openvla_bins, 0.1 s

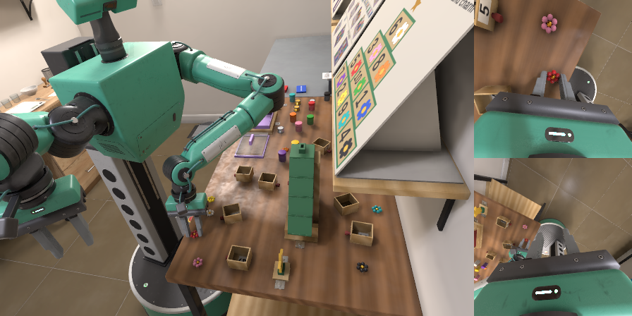R -287 150 512, 14 79 59, -90 36 -26, 41. L -129 221 877, 14 90 41, -99 10 12, 27. Base. Camera 697, -14 -79 -59

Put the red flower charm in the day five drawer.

128 128 128 128 128 128 94 133 126 119 129 131 131 0 128 128 128
